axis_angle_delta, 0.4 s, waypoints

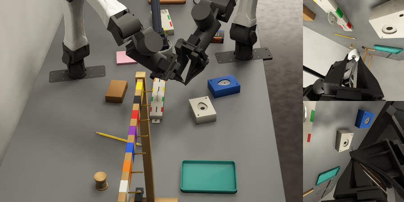R 332 26 131, 12 76 -64, -53 59 60, 1. L 324 36 124, 56 -63 -54, 69 71 -12, 29. Camera 1536 -148 1046, -77 5 -63, 11 99 -5

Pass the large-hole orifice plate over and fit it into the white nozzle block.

right position: 0.1 0.0 0.0; rotation: 0.12 -0.99 -0.06 0.4; gripper: 1.2
left position: 0.0 0.0 0.0; rotation: 0.67 0.72 -0.17 0.2; gripper: 2.6
